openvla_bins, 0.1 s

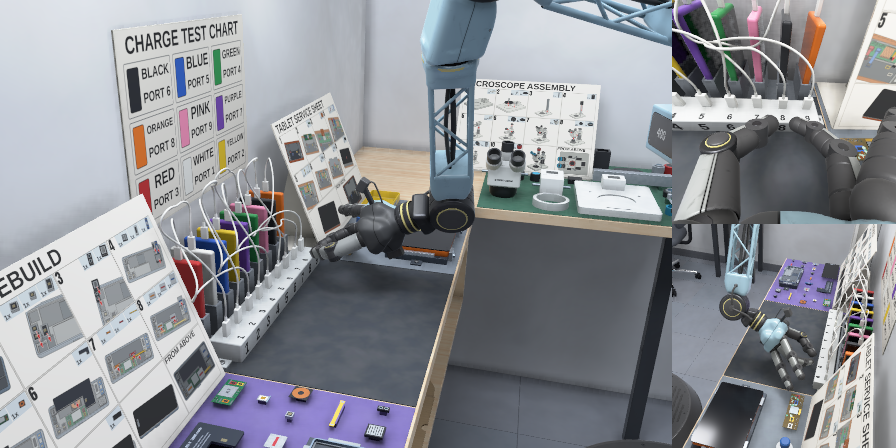R -24 46 1288, -84 30 45, 34 -37 87, 13, tips 0 -19 174, 30 126 155, 0 17 177, -30 126 155. Base. Camera 574, 1 -93 -36

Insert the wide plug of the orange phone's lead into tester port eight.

128 128 128 128 128 128 26 128 128 128 128 128 128 128 128 128 128 128 128 128 128 128
